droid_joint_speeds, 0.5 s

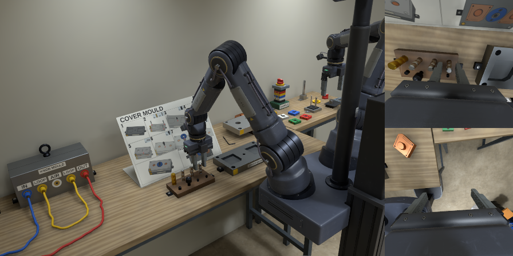R joints 25 -9 3 108 -19 74 -18, 298 -386 238, 0 0 -100, 0 -100 0, 110. L joints 0 22 -18 115 -20 40 0, 390 310 57, 0 0 -100, 1 -100 0, 32. Torso joints 526. Base. Camera -566 901 732, 78 -47 -41, -54 -84 -7

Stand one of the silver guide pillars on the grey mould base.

[0.00, 0.00, 0.00, 0.00, 0.00, 0.00, 0.00, 0.00, 0.00, 0.00, 0.00, 0.00, 0.00, 0.01, 0.00, 0.71, 0.000, 0.000, 0.000, 0.000]
